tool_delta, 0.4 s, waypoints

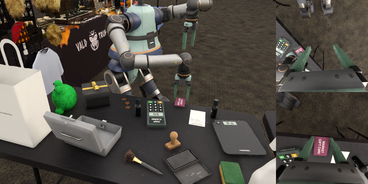R 242 618 1013, 1 100 -1, 96 -1 -27, 53. L 299 386 1233, 0 100 0, 69 0 72, 80. Camera 645, 0 50 87, 100 0 0

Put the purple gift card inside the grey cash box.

R416424391500500475498 L500500500
